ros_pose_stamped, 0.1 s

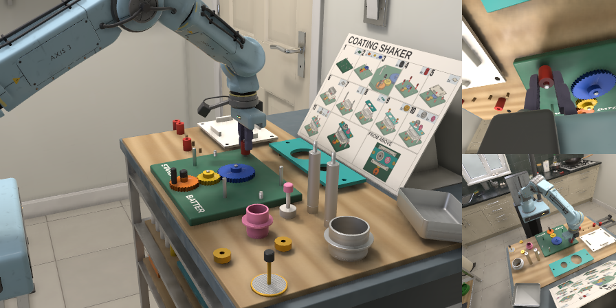R 685 164 924, 0 -1 -100, 0 -100 1, 20. Camera 201 -891 1367, 36 85 -38, 92 -40 -2
pose: {position: {x: 0.6848, y: 0.1639, z: 0.9241}, orientation: {x: 1.000, y: 0.002, z: -0.002, w: 0.004}}
gripper: {position: 0.0203}

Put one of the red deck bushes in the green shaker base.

pose: {position: {x: 0.6848, y: 0.1639, z: 0.9168}, orientation: {x: 1.000, y: 0.002, z: -0.001, w: 0.004}}
gripper: {position: 0.0000}
